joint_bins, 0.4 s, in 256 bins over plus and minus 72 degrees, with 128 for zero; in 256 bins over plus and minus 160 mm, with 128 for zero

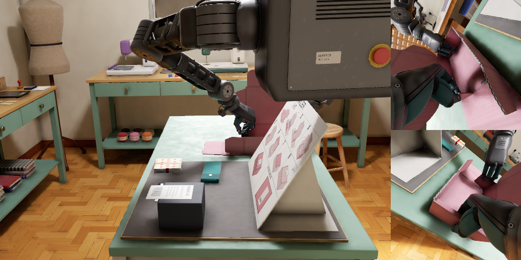R joints 47 33 -68 82 71 -64 -41, 517 -119 847, -3 -23 -97, 14 96 -24, 4, tips 14 39 123, 18 58 124, 5 58 122, -13 58 120. L joints 82 37 -119 89 86 -15 -47, 578 108 879, 46 6 -89, 0 100 6, 0, tips 14 -38 123, 20 -49 123, 5 -53 125, -13 -57 121. Torso joints 440. Base. Camera -870 338 1362, 95 -3 -31, -4 -100 -3

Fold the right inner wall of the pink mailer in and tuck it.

128 128 128 128 128 128 128 0 128 128 128 128 128 128 128 127 127 129 127 127 128 128 128 128 126 128 129 0 128 128 128 128 128 128 128 128 128 128 128 128 128 128 128 128
